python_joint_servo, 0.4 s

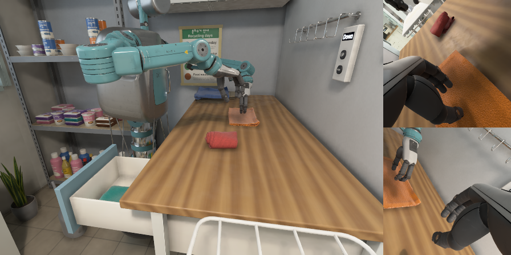R joints 62 75 -53 120 73 -43 12, 505 -262 1008, 23 15 -96, 80 54 27, 31, tips 15 24 124, 21 70 125, 4 70 125. L joints 82 14 -82 57 106 -62 -57, 567 14 884, 0 0 -100, 1 100 0, 41, tips 15 -19 125, 21 -75 126, 4 -75 125. Torso joints 291. Base. Camera 487 -1004 1163, -17 92 -36, 98 18 -2
right.servo_j([1.076, 1.305, -0.933, 2.099, 1.281, -0.756, 0.204])
right.gripper.move(0.031)
right.move_thumb(0.015, 0.024, 0.124)
right.move_index(0.021, 0.070, 0.125)
right.move_middle(0.004, 0.070, 0.125)
left.servo_j([1.436, 0.241, -1.438, 0.987, 1.845, -1.075, -1.000])
left.gripper.move(0.041)
left.move_thumb(0.015, -0.019, 0.125)
left.move_index(0.021, -0.075, 0.126)
left.move_middle(0.004, -0.075, 0.125)
torso.move(0.291)
base.move(0.000, 0.000, 0.000)

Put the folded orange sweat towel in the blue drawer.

right.gripper.move(0.030)
right.move_middle(0.004, 0.069, 0.125)
left.servo_j([1.403, 0.224, -1.434, 0.947, 1.836, -1.059, -1.037])
left.gripper.move(0.040)
left.move_index(0.021, -0.076, 0.126)
